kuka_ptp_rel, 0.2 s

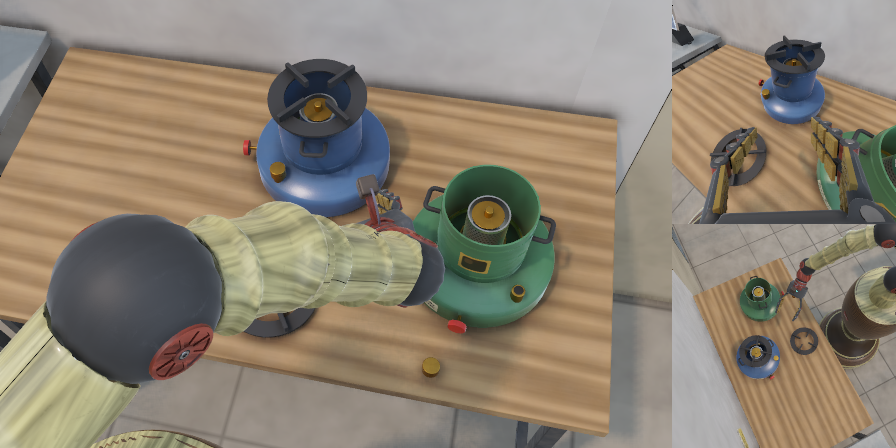R joints 27 -11 67 90 -103 -45 -132, 567 -59 219, 54 49 -68, 67 -74 1, 86. Torso joints 247. Camera 54 -287 1151, 45 22 -86, 37 -93 -5

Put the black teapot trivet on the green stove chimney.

PTP_REL {A1 -2.76, A2 -2.05, A3 4.42, A4 1.63, A5 5.33, A6 1.89, A7 -4.98}
